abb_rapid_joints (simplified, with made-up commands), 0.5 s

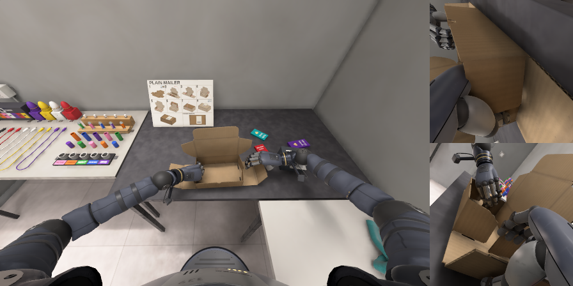R joints 38 48 -58 71 138 -61 -101, 504 -191 59, 6 53 -85, 9 84 53, 64, tips 15 4 124, 21 83 126, 4 83 125, -12 84 122, -28 86 109. L joints 25 42 -60 102 37 -23 -59, 519 90 29, 77 -5 -63, 10 99 5, 0, tips 11 -37 124, 21 -50 126, 5 -49 125, -12 -48 121, -27 -49 110. Torso joints 811. Base. Head 0 48. Camera 126 -1 671, 67 0 -74, 0 -100 0
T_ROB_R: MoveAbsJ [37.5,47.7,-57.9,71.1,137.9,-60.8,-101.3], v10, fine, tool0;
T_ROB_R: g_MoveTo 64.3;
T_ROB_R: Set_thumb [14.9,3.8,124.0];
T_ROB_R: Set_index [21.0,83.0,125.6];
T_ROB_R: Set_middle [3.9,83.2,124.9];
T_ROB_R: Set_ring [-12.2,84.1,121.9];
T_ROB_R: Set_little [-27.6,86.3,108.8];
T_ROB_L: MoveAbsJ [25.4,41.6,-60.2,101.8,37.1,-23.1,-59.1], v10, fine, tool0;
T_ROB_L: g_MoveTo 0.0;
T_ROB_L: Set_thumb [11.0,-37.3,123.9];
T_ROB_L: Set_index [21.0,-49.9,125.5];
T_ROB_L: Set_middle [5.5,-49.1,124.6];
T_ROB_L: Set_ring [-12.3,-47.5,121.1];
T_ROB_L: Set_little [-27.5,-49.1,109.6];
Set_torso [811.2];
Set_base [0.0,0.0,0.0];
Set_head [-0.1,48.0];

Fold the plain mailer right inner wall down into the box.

T_ROB_R: MoveAbsJ [53.5,48.4,-70.7,90.6,114.4,-49.1,-65.7], v200, fine, tool0;
T_ROB_R: g_MoveTo 51.9;
T_ROB_R: Set_thumb [15.6,17.2,124.9];
T_ROB_R: Set_index [20.9,83.2,125.6];
T_ROB_R: Set_middle [3.9,83.4,124.9];
T_ROB_R: Set_ring [-12.1,84.3,121.9];
T_ROB_L: MoveAbsJ [25.5,41.2,-61.2,99.9,37.4,-21.9,-60.0], v30, fine, tool0;
T_ROB_L: Set_thumb [17.8,-71.4,107.2];
T_ROB_L: Set_index [18.7,-29.7,115.5];
T_ROB_L: Set_middle [5.0,-41.9,120.1];
T_ROB_L: Set_ring [-11.1,-43.7,119.8];
T_ROB_L: Set_little [-27.4,-49.1,109.6];
Set_torso [810.2];
